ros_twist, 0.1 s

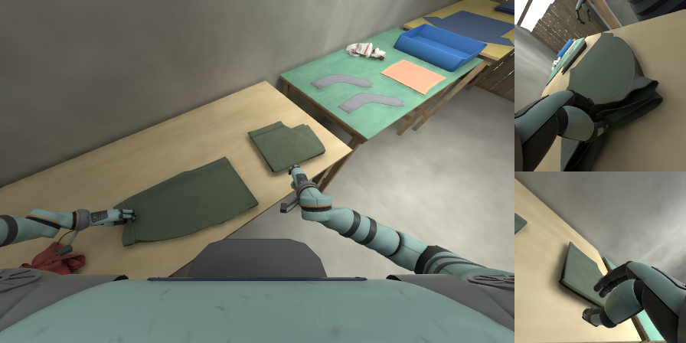R 390 -129 103, 37 3 -93, 93 7 37, 30, tips 12 18 105, 18 61 105, 4 60 105. L 255 485 15, 5 -6 -100, -54 84 -8, 3, tips 14 -44 101, 17 -59 105, 3 -60 104. Base. Head 0 56. Camera 81 -1 656, 52 0 -85, 0 -100 0

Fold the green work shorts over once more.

right_twist: {linear: {x: 0.000, y: 0.000, z: 0.000}, angular: {x: 0.00, y: 0.00, z: 0.00}}
right_gripper: {position: 0.030}
right_thumb: {thumb_x: 0.000, thumb_y: 0.000, thumb_z: 0.000}
right_index: {index_x: 0.000, index_y: 0.000, index_z: 0.000}
right_middle: {middle_x: 0.000, middle_y: 0.000, middle_z: 0.000}
left_twist: {linear: {x: 0.000, y: 0.000, z: 0.000}, angular: {x: 0.00, y: 0.00, z: 0.00}}
left_gripper: {position: 0.000}
left_thumb: {thumb_x: 0.000, thumb_y: 0.000, thumb_z: 0.000}
left_index: {index_x: 0.000, index_y: 0.000, index_z: 0.000}
left_middle: {middle_x: 0.000, middle_y: 0.000, middle_z: 0.000}
cmd_vel: {linear: {x: 0.000, y: 0.000}, angular: {z: 0.00}}
head: {pan: 0.00, tilt: 0.00}
